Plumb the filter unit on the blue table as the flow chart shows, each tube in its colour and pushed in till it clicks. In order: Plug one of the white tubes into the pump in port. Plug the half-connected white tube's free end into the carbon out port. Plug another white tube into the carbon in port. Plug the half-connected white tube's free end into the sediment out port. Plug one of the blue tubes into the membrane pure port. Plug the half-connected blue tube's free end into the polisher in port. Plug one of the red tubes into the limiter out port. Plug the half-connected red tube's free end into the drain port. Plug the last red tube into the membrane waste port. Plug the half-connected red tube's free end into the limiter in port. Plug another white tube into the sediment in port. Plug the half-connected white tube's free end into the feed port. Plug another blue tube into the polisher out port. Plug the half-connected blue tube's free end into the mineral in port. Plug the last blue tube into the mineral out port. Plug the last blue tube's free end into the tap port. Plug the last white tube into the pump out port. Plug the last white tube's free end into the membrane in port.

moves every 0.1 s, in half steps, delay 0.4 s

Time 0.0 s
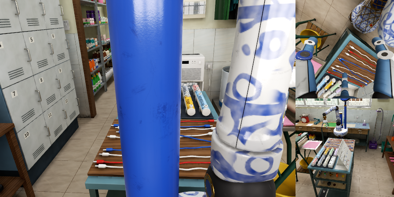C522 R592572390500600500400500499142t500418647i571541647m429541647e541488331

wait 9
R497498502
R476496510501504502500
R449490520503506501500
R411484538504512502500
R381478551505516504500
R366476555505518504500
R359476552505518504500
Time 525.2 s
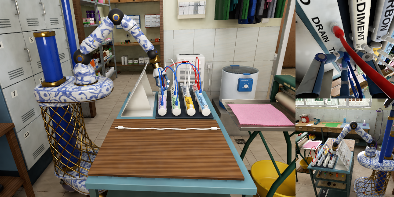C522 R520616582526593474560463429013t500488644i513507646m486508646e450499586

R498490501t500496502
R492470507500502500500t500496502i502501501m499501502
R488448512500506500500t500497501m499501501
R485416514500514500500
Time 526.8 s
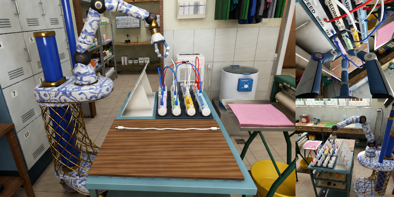C522 R520558580528592473545463419021t500481646i516509646m484509646e424481583

R537512369516496460500
R529516391515498466500
R518514420511500475500m498501501
R508508458505500485500t500499500
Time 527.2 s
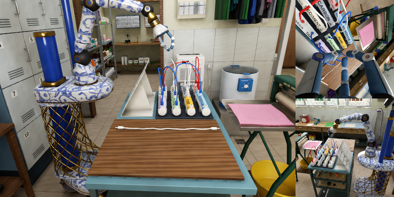C522 R529545558552584485536463414012t500484645i511507644m489507644e417478576

R503504485i501500500
hold
R501500502
hold
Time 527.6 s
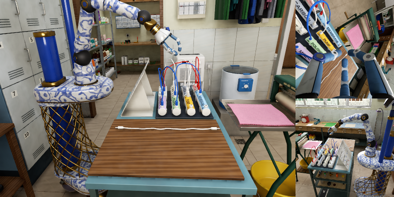C522 R536547536570572494528465411020t500482647i515509647m484509647e417480563

B500496500
B500487500
B501477500
B501467500
B501458500
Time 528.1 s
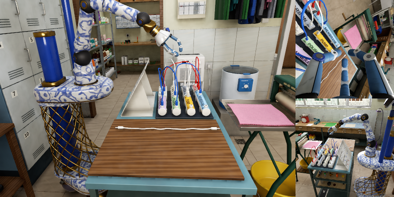C522 R536548534572570494527464411021t500481647i516509647m484509647e417481561

B501453500
B502448500
B502445500
B501445500
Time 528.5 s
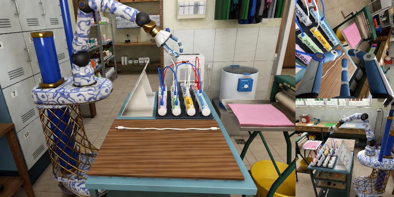C522 R536547527572570494527464411021t500481647i516509647m484509647e417481552

B501449500
B501454500
B501461500
B501470500
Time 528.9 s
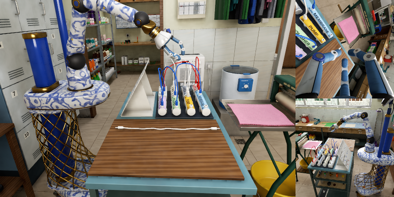C522 R535548504572570494527464411021t500481647i516509647m484509647e416481531

B501480500
hold
hold
hold
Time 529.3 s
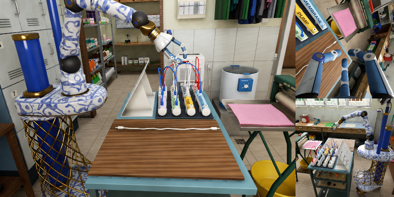C522 R534548484572570494527464411021t500481647i516509647m484509647e414481511

hold
hold
hold
hold
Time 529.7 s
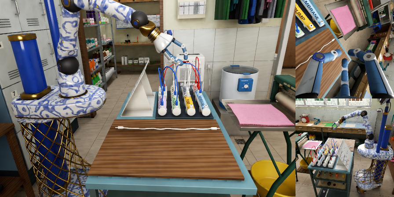C522 R533548479572570494528464411021t500481647i516509647m484509647e414481506

hold
R508520498
R517544497
R532578495
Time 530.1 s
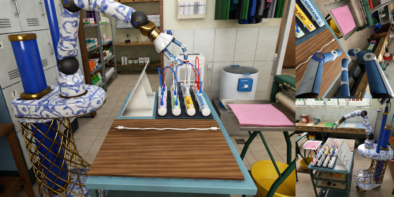C522 R533548479572570494527464411021t500481647i516509647m484509647e414481506

R543602494
R547616493
R549620492
R549622492
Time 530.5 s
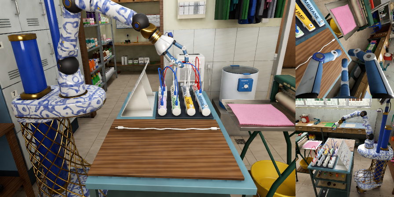C522 R535552479571570494528464411021t500481647i516509647m484509647e416482505

R550622494499500498500
R547622493498500497500
R544620493499500494500
R536612495498500489500
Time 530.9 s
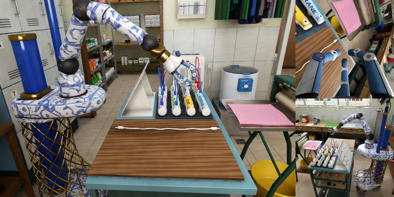C522 R545575478571570494528465411021t500481647i516509647m484509647e430492497

R529602495498500485500
R521590497498500480500
R519584496499502478500
R512564497500502479500
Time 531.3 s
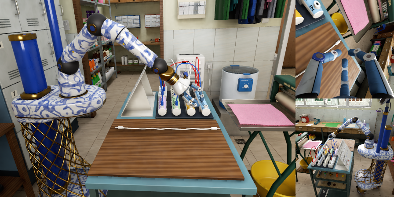C522 R555600476572569494528464411021t500481647i516509647m484509647e444509490

R508542498498500485500
R503518498
hold
R500500500
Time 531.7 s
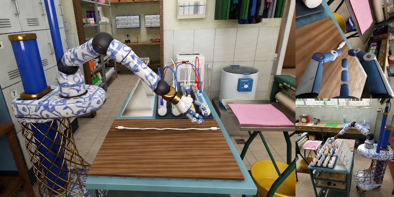C522 R560620476580560493523460411021t500481647i516509647m484509647e449528480

hold
R503500501
R513506502
R524512502502502499500
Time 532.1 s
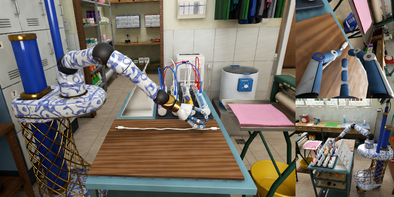C522 R561625475583555493520458412021t500481647i516509647m484509647e449536476

R532518502
R532520502
R523518500
R513516499
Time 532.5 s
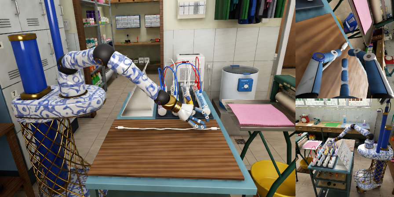C522 R563626476584555493520458412021t500481647i516509647m484509647e449537477

R504512500
R502510499t500503500i497498500m503498500
R502508499t500504500i495497500m505497500
R499508498t500504501
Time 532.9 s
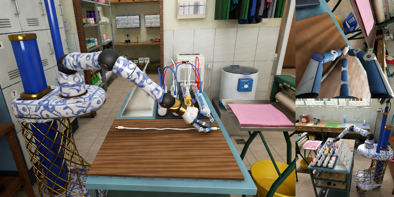C522 R569630476584554493519459411021t500481647i516509647m484509647e453544480

Rt500503501i495497500m504497500
R497506499t500503501i495497500m504496500
Rt500504501i495497500m504496500
R499506498t500504500i495497499m505496499
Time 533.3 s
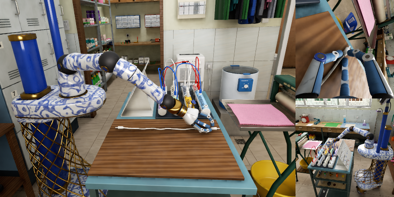C522 R570631476584554493519458411013t500486646i513507647m488508647e454546480

R499508498t500505500i495497499m506496499
Rt500502499i498499499m503497498
Rt500508496i490494494m510493494
hold
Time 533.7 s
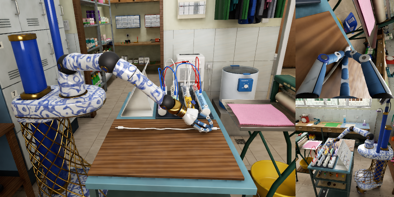C522 R569632476584554493519458411004t500490647i508505647m491506648e454546480

hold
hold
R500506500
R500504500t500504498i494496496m506495496
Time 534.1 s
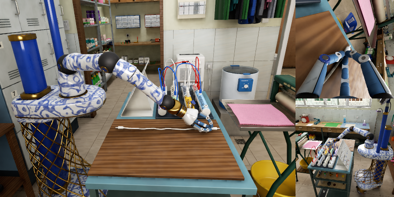C522 R569632476584554493519458411003t500491647i508505648m492506648e454547479

R498498501t500497499i501500498m499499498
R497490502t500491499i507504499m493503499
R492474502t500491500i509505500m492503499
R487458501t500493500
R477448500t500497500
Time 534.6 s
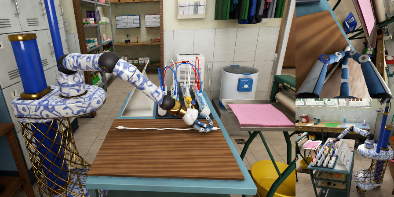C522 R569632476584554493519458411003t500491647i508505648m492506648e454547479

R469446502i501500500m499501500
R470454501
R479468500
R491484501
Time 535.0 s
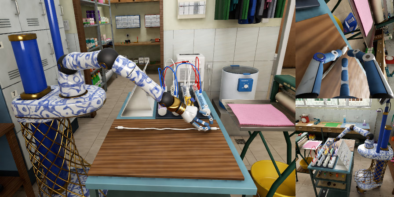C522 R568627476584554493519458411019t500482647i515509647m485509647e452541479

hold
hold
hold
R498500501502502499500
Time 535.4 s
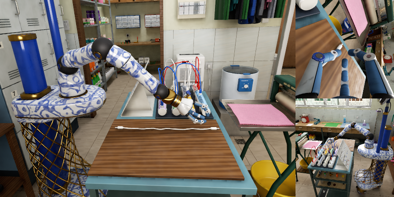C522 R562618476584554492519458411021t500481646i516509647m484510647e448531478

R498500501506504499500e502498503
R500502500515510498500
R500504500527518498500e504502502
R499506498540526497500e503504501
R500506500549532497500e503504501
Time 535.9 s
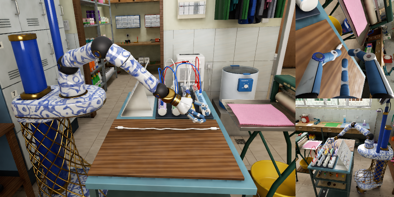C522 R562617476584554492519459411021t500481646i516509647m484510647e448530478

R500508500557538495500e501508497
R501508502566542494500e502506499
R500510500572546493500e502508499
R500510500575548493500e502508499
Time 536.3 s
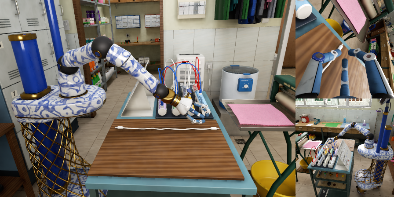C522 R561618476584554492507476403021t500481646i516509647m484510647e448530479

R500510500577550492500e502508499
R500510500578550494500e501508497
R500510500578550494500e501508497
R500510500572546493500e502508499
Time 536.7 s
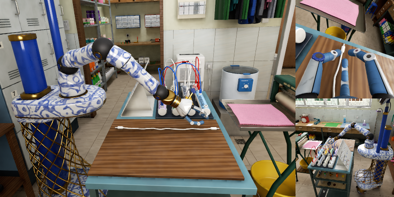C522 R562620476584554492477522405021t500481646i516509647m484510647e448531478

R500508500563542493500e503506501
R500508500557538495500e502506499
R500506500547532498500e503504501
R498506501536524498500e499504498
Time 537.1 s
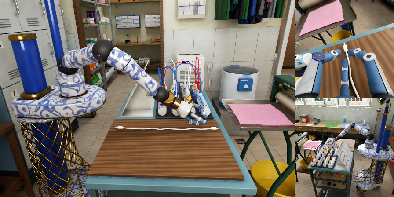C522 R562622476583555492451567444021t500481646i516509647m484510647e449533478

R498504501526516497500e500502500
R500502500513508499500
R500500500504502500500
hold
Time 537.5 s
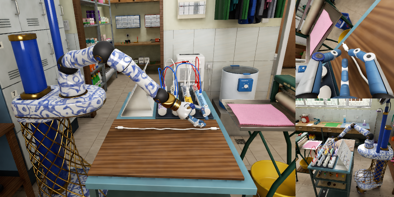C522 R562624476583555492445583491021t500481646i516509647m484510647e449535478

R500498500500500500500
hold
R504502500
R513508499500498500500
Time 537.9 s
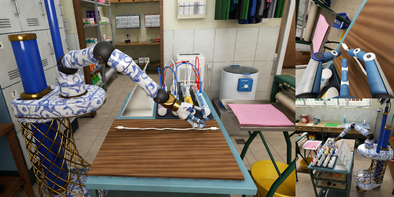C522 R562624476583555492446584505021t500481646i516509647m484510647e449535478

R524516498
R530520496500496500500
R529522497
R518520499
